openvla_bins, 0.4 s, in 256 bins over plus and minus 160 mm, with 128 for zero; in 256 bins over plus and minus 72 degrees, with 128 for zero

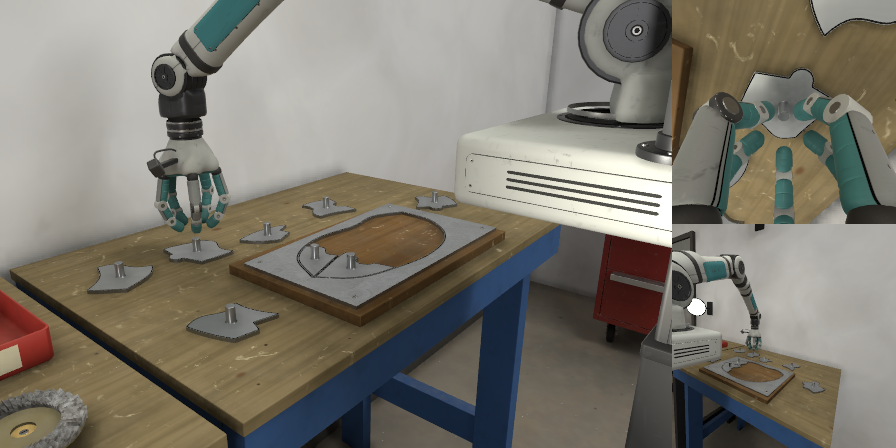R -253 -7 1003, 2 95 32, -35 -30 89, 40, tips 0 -27 147, 26 -9 147, 17 23 147, -17 23 147, -27 -9 147. Base. Camera 380, -1 -95 -32

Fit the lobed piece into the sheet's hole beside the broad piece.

128 153 137 128 128 128 39 128 135 128 122 130 128 125 123 128 131 123 128 133 130 128 128 128 128
